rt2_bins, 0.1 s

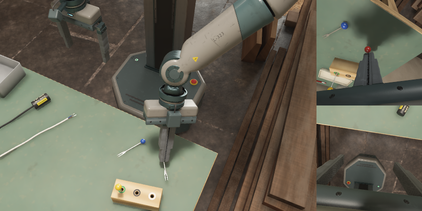R 522 15 134, 0 0 -100, 0 -100 0, 128. L 696 369 45, 45 12 -88, -57 80 -18, 2. Camera 992 500 772, -50 -25 -83, -45 89 0

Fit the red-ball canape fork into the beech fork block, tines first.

0 128 128 128 128 128 128 0 134 130 137 105 118 157 255
